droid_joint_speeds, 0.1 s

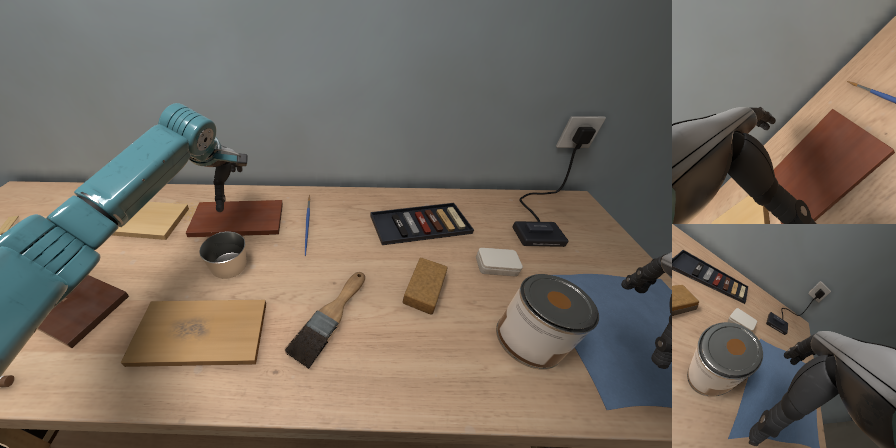R joints 50 49 -34 119 44 -93 44, 500 -261 164, 0 0 -100, 100 0 0, 96, tips 15 -12 123, 21 106 124, 4 106 125. L joints 55 47 -31 71 36 -73 27, 604 487 100, -4 6 -100, -93 -38 1, 96, tips 15 34 109, 21 -127 110, 4 -128 111. Torso joints 348. Base. Head 22 41. Camera 132 31 532, 70 28 -66, 37 -93 0

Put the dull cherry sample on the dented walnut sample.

[0.00, 0.00, 0.00, 0.00, 0.00, 0.00, 0.00, 0.00, 0.000, 0.000, 0.000, 0.000, 0.000, 0.000, 0.000, 0.000, 0.000, -0.03, -0.14, -0.05, -0.44, -0.10, 0.36, -0.12, 0.00, 0.000, 0.000, 0.000, 0.000, 0.000, 0.000, 0.000, 0.000, 0.000, 0.000, 0.000, 0.000, 0.00, 0.00, 0.00]
